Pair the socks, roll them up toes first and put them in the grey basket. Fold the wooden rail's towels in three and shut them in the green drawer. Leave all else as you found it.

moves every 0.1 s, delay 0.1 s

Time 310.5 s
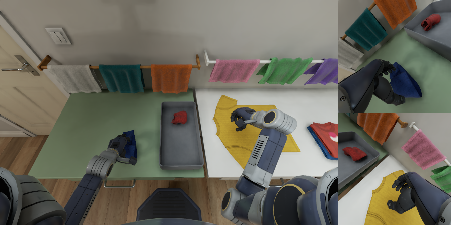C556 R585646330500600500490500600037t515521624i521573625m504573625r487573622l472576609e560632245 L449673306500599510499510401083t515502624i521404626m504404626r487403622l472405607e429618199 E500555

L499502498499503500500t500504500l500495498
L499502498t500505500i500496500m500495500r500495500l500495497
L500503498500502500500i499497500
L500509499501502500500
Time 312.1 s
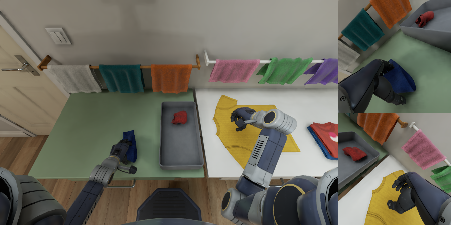C556 R585646330500600500490500600037t515521624i521573625m504573625r487573622l472576609e560632245 L449683305501599517495517402081t515502625i521406625m504406625r487406622l473408608e429616197 E500555

L500500496502500500500t500495500i500505500m500505500r500505500l499501501
L500500495502500500500t500495500i500504500m500505500r500504500
L500500495i500505500m500505500r500505500l499502500
L499500495501500500500t500496500i500505500m500504500l500502500
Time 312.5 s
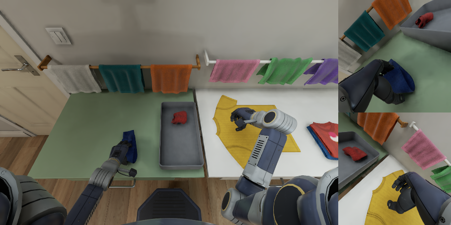C556 R585646330500600500490500600037t515521624i521573625m504573625r487573622l472576609e560632245 L449684303501598520495520402068t515496624i521412625m504413625r487413622l472412609e430615195 E500555

L499500496502500500500t500496500i500504500m500504500r500504500l500503500
L500500496t500496500i500503500r500502500l500501500
L500500496t500496500
Lt500494500i500504500m500502500r500506500l500505500
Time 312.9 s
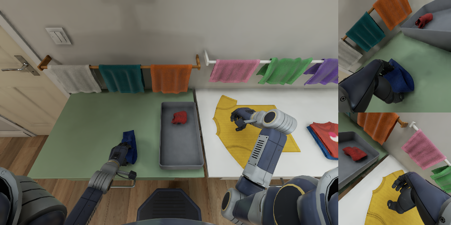C556 R585646330500600500490500600037t515521624i521573625m504573625r487573622l472576609e560632245 L449684302501598521495521402061t515492624i521416625m504416625r488416622l472414609e431614193 E500555

Lt501486499i500508499m500505499r500507500l500507500
Lt501483498i500510499m500506499r500506500
Lt501489499m500506500r500506500l500505500
Lt500496500i500505500m500506500r500507500l500507500
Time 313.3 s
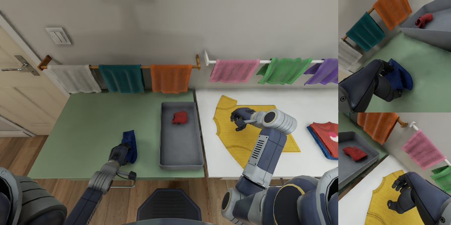C556 R585646330500600500490500600037t515521624i521573625m504573625r487573622l472576609e560632245 L449684302501598521495522402039t516477623i521425625m504422625r488423622l472421609e431614193 E500555

Lt499501500m500505500r500507500l500507500
Lt499501500i500503500m500504500r500506500l500506500
Lm500503500r500505500l500504500
Lt500501500i500501500
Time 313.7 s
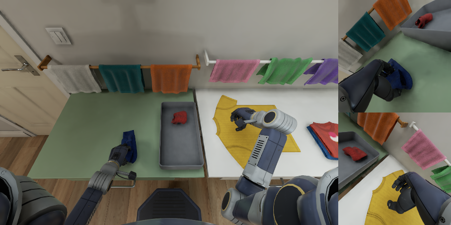C556 R585646330500600500490500600037t515521624i521573625m504573625r487573622l472576609e560632245 L449684302501598522495522402033t515477623i521429625m504428625r488431622l472429609e431614193 E500555

Ll500502500
Lt500502501r500502500
Lr500501500
Lm500501500l500501500
Lr500501500
Li500500501l500501500
hold
Li500501500l501501500
Lt500499500m500501501r500501500
Ll500501500
Lm500501500
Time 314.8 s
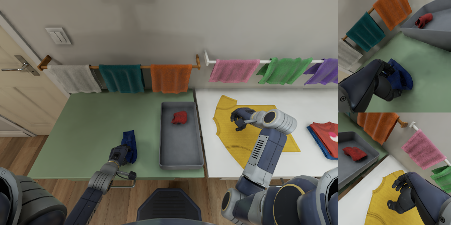C556 R585646330500600500490500600037t515521624i521573625m504573625r487573622l472576609e560632245 L449684302501598522495522402034t515479624i521430625m504430625r488435622l473433609e431614193 E500555

Lt500499500r500501500l500501500
Lm500501500
Li500501500
hold
Lt500499500r500501500l500501500
hold
Lm500501500
L500499499501500499500
L500499499502500499500t500503500i500496501m500496500r500494500l500494500
L500500499503499500500i500495501m500494500r500491500l500490500
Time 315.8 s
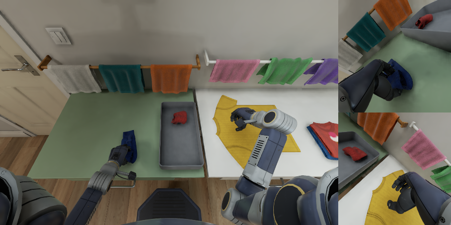C556 R585646330500600500490500600037t515521624i521573625m504573625r487573622l472576609e560632245 L449683302502597522495523403032t515478625i521431625m504432626r488436622l472435609e431614193 E500555

L500500499504499500500t500508500i500490500m500489500r500485500l500487500
L500499499505500500500t500502500i500496500m500495500r500492499
L500499499506500500500t500502500i500497500m500497500r500495499l500495500
L500499499506500500500t500497500i500502500m500502500r500501500l500500499
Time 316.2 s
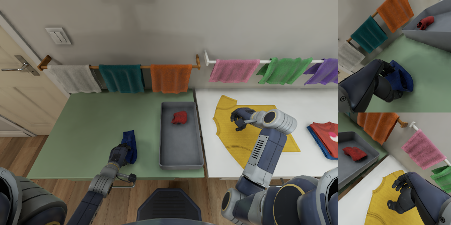C556 R585646330500600500490500600037t515521624i521573625m504573625r487573622l472576609e560632245 L448683302501596529495529404046t515484625i521423626m504423626r487423622l472421610e434613191 E500555

L500499499506500499500t500498500l500501500
L500499499507500499500t500498500r500505500l500504500
L500499499507500500500t500489498i500506499m500503499r500507500l500506500
L500500499506500500500t501481496i500510498m500505498
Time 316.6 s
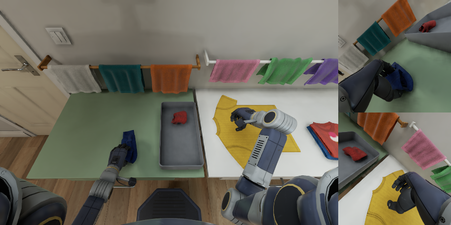C556 R585646330500600500490500600037t515521624i521573625m504573625r487573622l472576609e560632245 L449683302502592539496539408039t515480624i521426625m504425625r487427622l472425609e439613189 E500555

L500500499506500499500t502477494i500512497m500507498l500504500
L500500499507500499500t501483495i500510498m500506499r500503500l500503500
L499500498507500500500t501489497i500507499m500505500r500504500l500504500
L499500498507500500500t501492498i500507499m500505500r500505500l500504500
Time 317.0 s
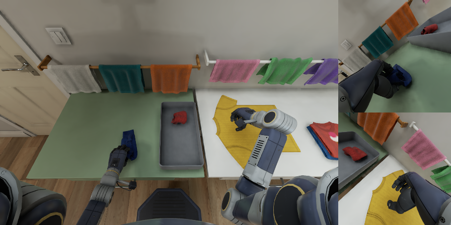C556 R585646330500600500490500600037t515521624i521573625m504573625r487573622l472576609e560632245 L448683302502588548496548413012t516461620i521436624m504432624r488432622l472430609e442613188 E500555

L500500499507500499500t501492498i500507499r500504500l500504500
L500501499507500499500t501491497i500508498m500505499r500504500l500504500
L500501498507500500500t501490497i499509498r500504500l500504500e511502501
L500500498507500500500m500505499
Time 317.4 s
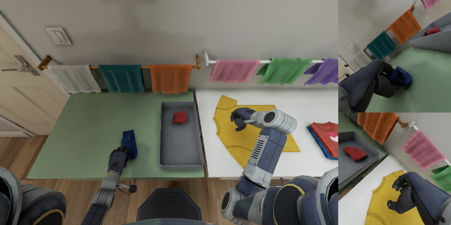C556 R585646330500600500490500600037t515521624i521573625m504573625r487573622l472576609e560632245 L449683302503582557496557418009t516460621i521437624m504435624r487437622l472435609e446614188 E500555

L500500498508500499500t501489496i499510497r500503500l500502500
L500501498508500499500i500510497m500505499l500502500
L499501498507500500500t501488496
L499500498507500500500i500511497
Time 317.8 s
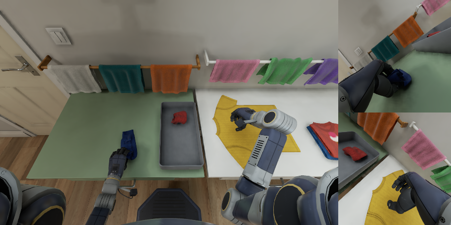C556 R585646330500600500490500600037t515521624i521573625m504573625r487573622l472576609e560632245 L449683302504576565497566425009t516460621i521437625m504436624r487439622l472438609e448615189 E500555

L500500498507500499500r500502499
L500501498506500499500t501487495m501505498l501501500
L500501499504500500500
L500500499503500500500i500512496m500506498r500502500
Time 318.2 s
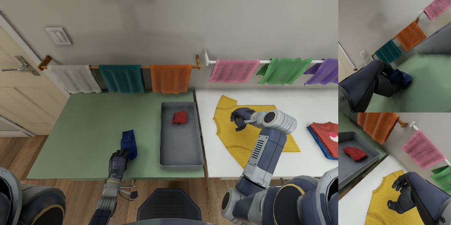C556 R585646330500600500490500600037t515521624i521573625m504573625r487573622l472576609e560632245 L448683302504569572497572431008t516460621i521437625m504436625r487440622l472439609e449616191 E500555

L500500499502500500500l500501500
hold
hold
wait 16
L500498500497500500500
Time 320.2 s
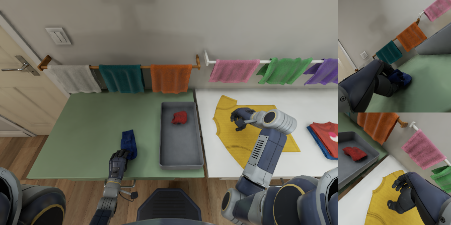C556 R585646330500600500490500600037t515521624i521573625m504573625r487573622l472576609e560632245 L448683302504567574497574433008t517460622i522437625m504437625r487441622l473440609e449617192 E500555

L500495500494500500500
L500493501491500501500
L500492502488500501500
L500491503486500501500
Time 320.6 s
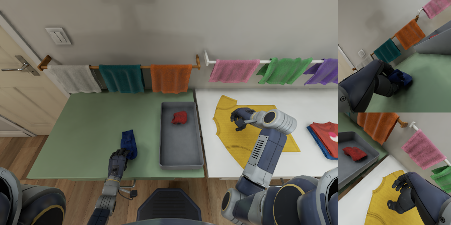C556 R585646330500600500490500600037t515521624i521573625m504573625r487573622l472576609e560632245 L448682303503575566496566425008t517460622i522437625m504437625r487441622l473440609e447614188 E500555

L500490503485500501500
L500490503484500501500t501486495
L500491504484500501500
L500492504484500501500r500501500l500501500
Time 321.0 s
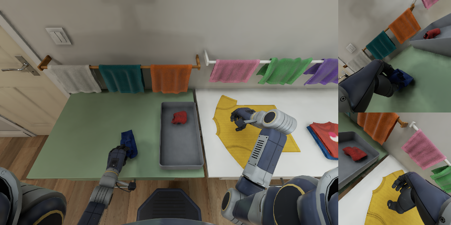C556 R585646330500600500490500600037t515521624i521573625m504573625r487573622l472576609e560632245 L449678304502589546496546411008t517461622i522438625m504437625r487441622l473440609e438612188 E500555

L499492505484500501500t501485494i499512497m501506498r500502500
L499492505484500501500
L500492506485500501500
L500492507485500501500t501484493i499512496l500501500
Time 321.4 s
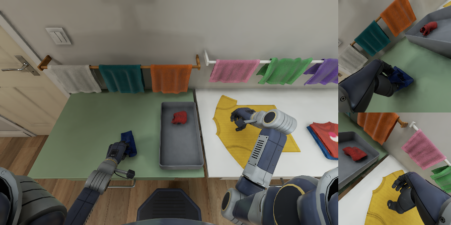C556 R585646330500600500490500600037t515521624i521573625m504573625r487573622l472576609e560632245 L448675305502597526495526404008t517461623i521439625m504438624r487442622l472441609e428613193 E500555

L500493507484500502500
L500494507484500502500
L500496507484500501500
L500498507484499501500
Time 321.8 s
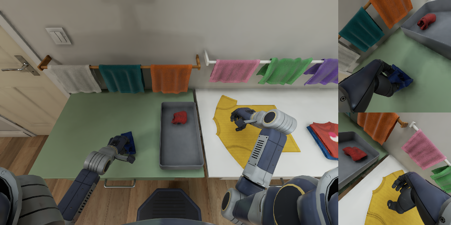C556 R585646330500600500490500600037t515521624i521573625m504573625r487573622l472576609e560632245 L448672308500600500495500400008t517462623i521439625m504439624r487442622l472442609e425621209 E500555

L500499507484498501500
L500500508484497501500t501483493
L499500508484497501500r500501500
L500500508485497501500
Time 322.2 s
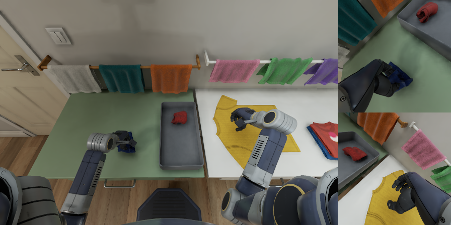C556 R585646330500600500490500600037t515521624i521573625m504573625r487573622l472576609e560632244 L448672311500597475498476403008t516462623i521439625m504439624r487443622l472442609e442631225 E500555

L500501508485497501500
L500502508484497500500
L500501509484497500500e556491552
L499501510484497500500
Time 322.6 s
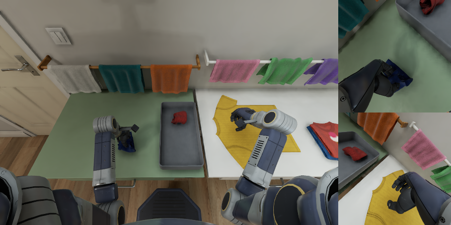C556 R585646330500600500490500600037t515521624i521573625m504573625r487573622l472576609e560632244 L448672313502590456502456410008t516462623i521440625m504439624r487443622l472442609e461632239 E500555

L499503510485497500500
L498505510485497500500
L498507509485497499500
L498508509486497499500
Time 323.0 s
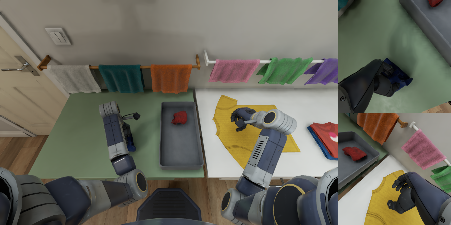C556 R584646329500600500490500600037t515521624i521573625m504573625r487573622l472576609e559632244 L448673317505576435505435424007t516462623i521440625m504439624r487443622l472442609e473626260 E500555

L498508507488497500500
L498508505491498500500
L499507503494499499500
L500504501497499500500
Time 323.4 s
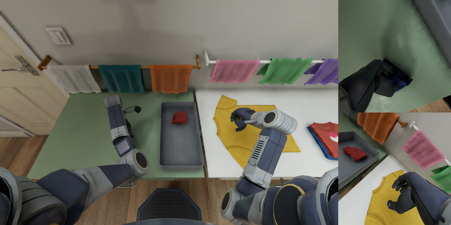C556 R585646329500600500490500600037t515521624i521573625m504573625r487573622l472576609e559632244 L447677320509561422507421439007t516462623i521440625m504439624r487443622l472442609e472619275 E500555

hold
hold
L500499499
hold
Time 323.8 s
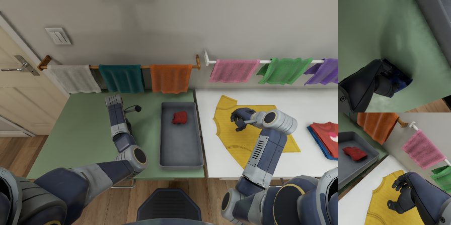C556 R585646329500600500490500600037t515521624i521573625m504573625r487573622l472576609e559632244 L447678320510560421508420440007t516462623i521440625m504439624r487443622l472442609e472619275 E500555

hold
L499499499
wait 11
L500499499502500500500
L500499500505500500500
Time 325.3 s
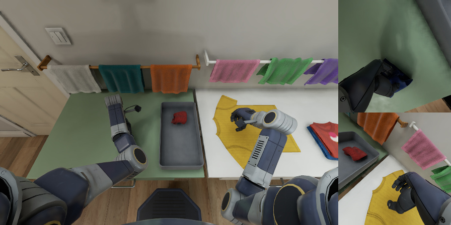C556 R585646329500600500490500600037t515521624i521573625m504573625r487573622l472576609e559632244 L447677320510561421508420440007t516462623i521440625m504439624r487443622l472442609e472619275 E500555

L500498500509500501500
L500498500511500501500t501484494i499510497m500505499
L500498500512500501500t501487495i500509497m500504499
L500498500513500501500t501489496i500508498
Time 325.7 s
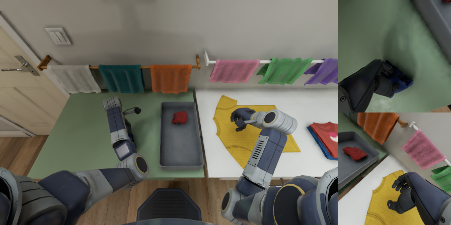C556 R585646329500600500490500600037t515521624i521573625m504573625r487573622l472576609e559632244 L447677321508573432509432428008t516462623i521440625m504439625r487443622l472442609e473623267 E500555

L500498501513500502500t500492497i500506498m500502499r500499499l500499500
L500498501513500502500t499501500i500500499m500499500r500495500l500495500e500508477
L500498500514500501500t499507501i500497500m500497500r500493500l500492500
L500499499515500501500t499509501i500495500m500496500r500493500l500492500
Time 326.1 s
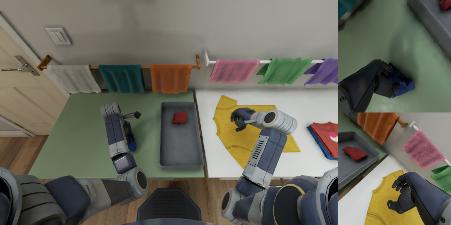C556 R585646329500600500490500600037t515521624i521573625m504573625r487573622l472576609e559632244 L447677323506584446510446416011t516464623i521438625m504438625r487440622l472439609e473626259 E500555

L499499499515500501500t499509501i500496500m500496500
L499499500514500501500t499508501i500496501m500496501r500496500l500496500
L499499500514499502500t500503500i500498500
L499499499515499502500t500502500i500497500m500497500r500496500l500496500
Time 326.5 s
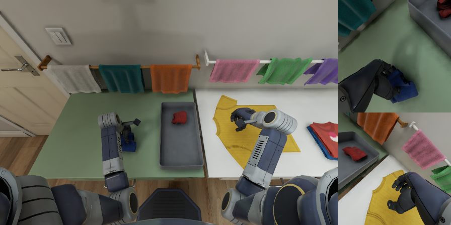C556 R585646329500600500490500600037t515521624i521573625m504573625r487573622l472576609e560632244 L447677324504594466511466407027t514475625i521433626m504433625r487433622l472431609e466631245 E500555

L499499499515500501500
L499499499515500501500t500502500i500497500m500498500r500497500l500497500
L500499499515500501500
L500500498515500501500m500498500r500498500l500498500
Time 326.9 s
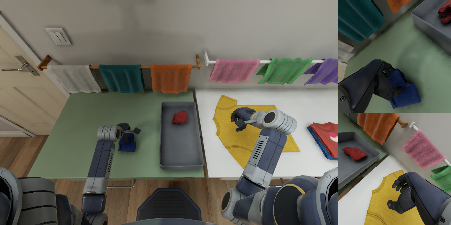C556 R585646330500600500490500600037t515521624i521573625m504573625r487573622l472576609e560632244 L447677325501599489512489401031t515476624i521430625m504430625r487430622l472428609e446632229 E500555

L500501497515500501500e460487479
L500501496515500502500t500501500i500499500
L501501496515500502500m500499500l500499500
L501501496514499501500t500502500i500498500m500498500r500498500l500498500
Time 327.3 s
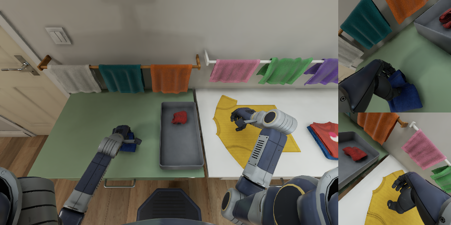C556 R585646330500600500490500600037t515521624i521573625m504573625r487573622l472576609e560632244 L447677325498599512512512401034t514477624i521429625m504429625r487428622l472426609e428626219 E500555

L501501497510500500500
L500499498505500500500t501503500i500498500m500498500r500498500l500498500
L499494498500500500500
L500489497496500500500t500503500i500498500m500498500r500498500l500498500
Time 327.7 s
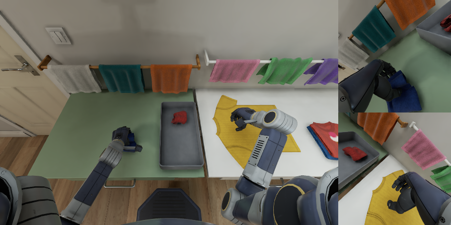C556 R585646330500600500490500600037t515521624i521573625m504573625r487573622l472576609e560632245 L447677325497597524512524404038t515480624i521427625m504426625r487426622l472424609e427623213 E500555

L500486496494500499500t500502500
L501484496494500499500t500502500i500498500m500498500r500498500l500498500
L501486496495500500500
L500489497497500500500e497500504
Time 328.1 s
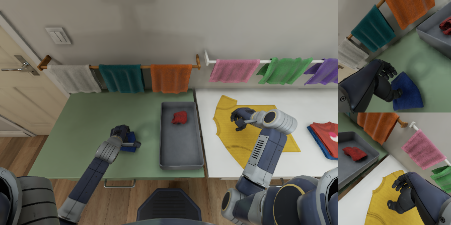C556 R585646330500600500490500600037t515521624i521573625m504573625r487573622l472576609e560632245 L447670323498599515512515402043t515482624i521424625m504424625r487424622l472422609e425624215 E500555

L500494498
hold
hold
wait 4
L500499499499500500500t500501500i500499500m500499500r500499500l500498500
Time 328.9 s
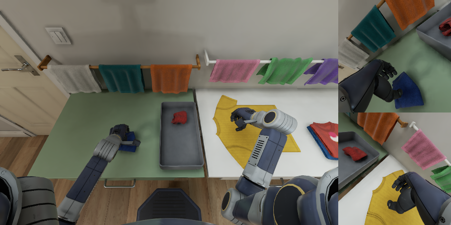C556 R585646330500600500490500600037t515521624i521573625m504573625r487573622l472576609e560632244 L447669322499599514512514402043t515482624i521424625m504424625r487424622l472422609e424623215 E500555

Lt500504500i500496500m500497500r500496500l500496500
L499499500498500500500m500497500
L499500501498501500500t500504500i499497500m500497500r501497500l501497500
L499500501498501499500t500504500i499497500m500496500r501497500l501497500
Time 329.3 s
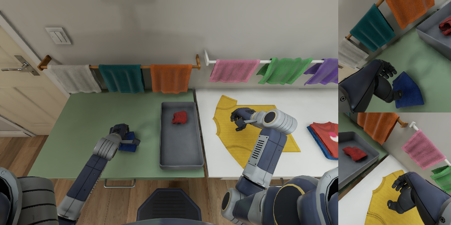C556 R585646330500600500490500600037t515521624i521573625m504573625r487573622l472576609e560632244 L447669323499599511511511401050t515486624i521420625m504421625r487420622l472418609e425624216 E500555

L499500500497500500500i500497500r500497500l500497500
L499499500497500500500t500504500i500495500m500495500r500495500l500497500
L499499500498500500500l500497500
L499500500498501500500t500505500i500495500m500495500r500495500l501498500
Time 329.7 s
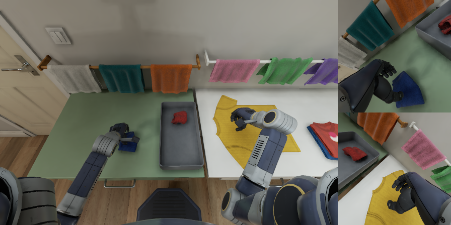C556 R585646330500600500490500600037t515521624i521573625m504573625r487573622l472576609e560632244 L447669323499600507511507401059t515490624i521416625m504416625r488416622l472414609e426625218 E500555

L499500500497501500500i500497500m500497500l500497500
L500500500497500499500t500506500i500495500m500495500r500495500l500497499
L499500500498500500500t500504500m500497500l500497499
L499500500498501500500t500505500i500495500m500495500r500495500l500495498
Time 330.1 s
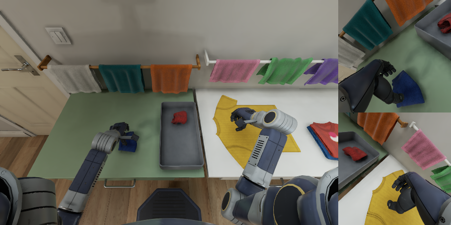C556 R585646330500600500490500600037t515521624i521573625m504573625r487573622l472576609e560632244 L446669323500600503511503401069t515495624i521411625m504411625r488410622l473410609e428626220 E500555

L499500500497501500500l500497499
L500500500497500500500t500505500i500495500m500494500r500495500l500495498
L500501500498500500500m500496500
L500501499498500499500t500505500i500495500m500495500r500495500l500495498
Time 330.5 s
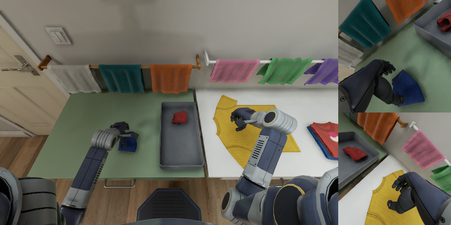C556 R585646330500600500490500600037t515521624i521573625m504573625r487573622l472576609e560632244 L446670323500600499510499400082t515501624i521405625m504405625r488404622l473404607e431628222 E500555

L499500499497501499500t500504500i500496500m500496500
L499500500497501500500t501505500i500495500m500495500r500495500l500496498
L500501500497500500500m500496500
L500504500497500500500t500504500i500497500m500496500r500496499l500497498
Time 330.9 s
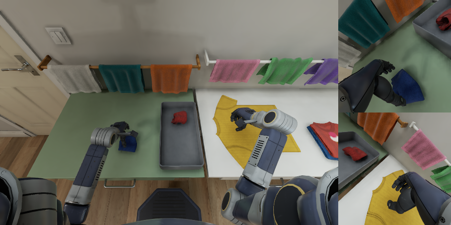C556 R585646330500600500490500600037t515521624i521573625m504573625r487573622l472576609e560632244 L446670323501600494509494401093t515507624i521399625m504399625r487399622l473400605e434629224 E500555

L500508499496500500500t500504499i500497499m500496500r500496499l499496498
L500513499494500500500
L500517498494500500500i500498499r500497500e510503507
L500515496499500500500m500499500
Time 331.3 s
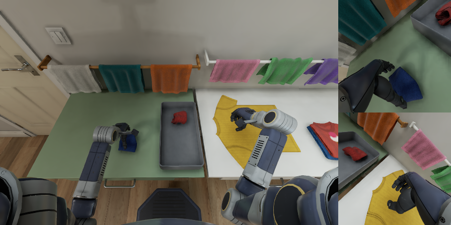C556 R585646330500600500490500600037t515521624i521573625m504573625r487573622l472576609e560632244 L446676323501599486509486401096t515511623i521396624m504395626r487395621l472397603e439630227 E500555

L500511493503500500500i500499500
L500507487507500501500
L500505483510500501500i500503501r500503500l500502501
L501506484511500500500t500496501i500507502m500501500r500508500l501505503
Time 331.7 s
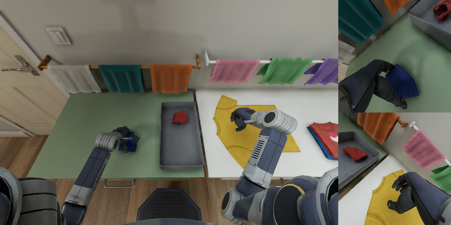C556 R585646329500600500490500600037t515521624i521573625m504573625r487573622l472576609e560632244 L446679319500600493509494401096t515511623i521395624m504395626r487394621l472396603e430627222 E500555

L501506488512500500500t500498501i500504501m500503500r500503500l500502501
L501506491512500501500t500497501i500501500m501500500r500502500l500501501
L501505493511500501500t500493502i500502501m500501500r500503500l500502501
L501504494508500500500t500497501i500503500m500503500r500503500l500501500
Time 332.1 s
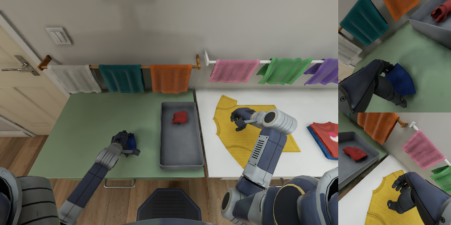C556 R585646330500600500490500600037t515521624i521573625m504573625r487573622l472576609e560632244 L446682316499599512509512401095t515508624i521399626m504396626r487399621l472399604e422621212 E500555

L501502495506500500500t500497500i500504500m500504500r500504500l500503502
L501500496i500502499m500504500r500503500
L500500496502500500500t500499499i500502499m500505500r500505500l500502501
L500500496t500497500i500504500l500502501
